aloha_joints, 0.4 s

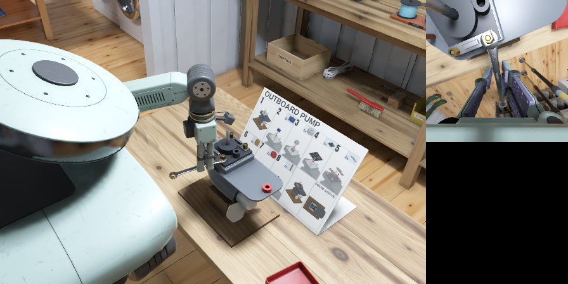R joints -99 106 63 125 59 101 -13, 512 167 255, 0 -3 -100, -34 -94 3, 19. Torso joints 617. Base. Camera 16 -513 1008, 48 61 -63, 79 -61 0
[-1.724, 1.849, 1.097, 2.182, 1.031, 1.760, -0.233, 0.16, 0.617, 0.000, 0.000, 0.000]

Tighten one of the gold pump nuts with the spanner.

[-1.718, 1.848, 1.134, 2.111, 1.101, 1.784, 0.261, 0.00, 0.617, 0.000, 0.000, 0.000]
